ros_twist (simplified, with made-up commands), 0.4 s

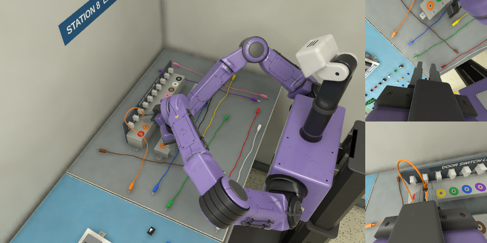R 657 -3 125, 83 0 -56, 0 -100 0, 11. L 439 159 232, 0 0 -100, -76 -64 0, 21. Base. Camera 149 740 1149, 27 -59 -76, -91 -42 0

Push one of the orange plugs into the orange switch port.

right_twist: {linear: {x: -0.001, y: -0.001, z: -0.061}, angular: {x: 0.00, y: 0.00, z: 0.00}}
right_gripper: {position: 0.000}
left_twist: {linear: {x: 0.000, y: 0.000, z: 0.000}, angular: {x: 0.00, y: 0.00, z: 0.00}}
left_gripper: {position: 0.021}
cmd_vel: {linear: {x: 0.000, y: 0.000}, angular: {z: 0.000}}
